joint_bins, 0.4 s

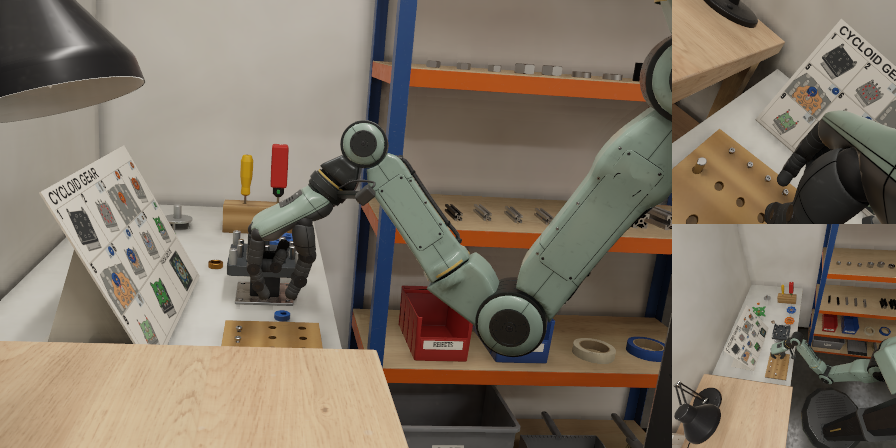R joints -53 20 119 16 -104 -18, 343 468 108, 0 0 -100, 18 98 0, 11, tips 19 35 149, 20 77 150, 8 53 89, -13 49 80. Torso joints 538. Base. Camera -629 715 487, 91 -31 -26, -31 -95 7

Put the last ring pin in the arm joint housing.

88 108 135 98 146 159 24 128 128 128 128 128 128 128 128 128 128 128 128 128 128 128 128
